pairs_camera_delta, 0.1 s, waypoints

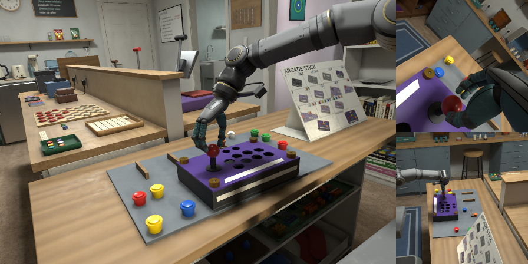R 35 31 621, 6 95 31, -85 21 -47, 33, tips 12 17 104, 20 62 105, 6 62 105. Base. Camera 358, -6 -95 -31

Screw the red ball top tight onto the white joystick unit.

position x=+1 y=+2 z=+2 rotation rx=-1.9 ry=-29.0 rz=-9.6 grip=-9 thumb thumb_x=+1 thumb_y=+5 thumb_z=+0 index index_x=+0 index_y=-5 index_z=+0 middle middle_x=+0 middle_y=-4 middle_z=+0 | base forward=+0 left=+0 turn_left=+0.0
